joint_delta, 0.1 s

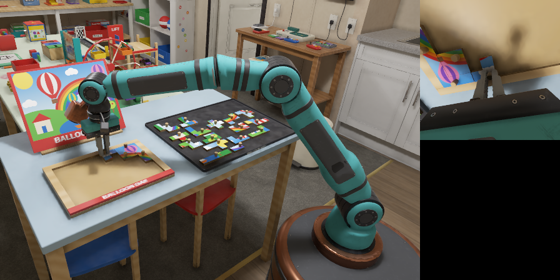R joints -73 34 67 0 79 50, 338 881 815, 0 0 -100, -38 92 0, 11. Camera -649 838 1422, 82 -28 -50, -29 -96 6

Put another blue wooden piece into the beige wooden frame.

R500501498500502497515
